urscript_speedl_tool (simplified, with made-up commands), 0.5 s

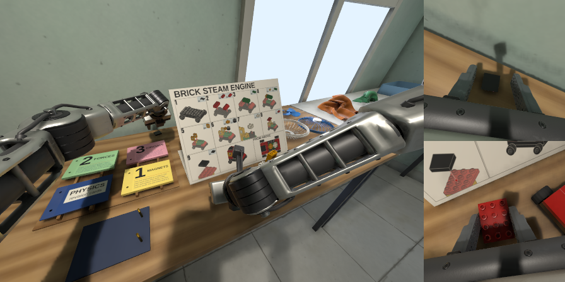R 40 365 274, -13 79 60, 98 0 21, 47. L -274 333 617, -38 76 53, 81 0 58, 56. Base. Camera 1131, 0 57 82, 100 0 0

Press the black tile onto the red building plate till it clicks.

right: speedl(in_tool([0.079, 0.015, -0.096, 0.10, 0.00, -0.13]), a=5)
right: rq_move(173)
left: speedl(in_tool([0.000, 0.000, 0.000, 0.00, 0.00, 0.00]), a=5)
left: rq_move(126)
set_base([0.000, 0.000, 0.000])
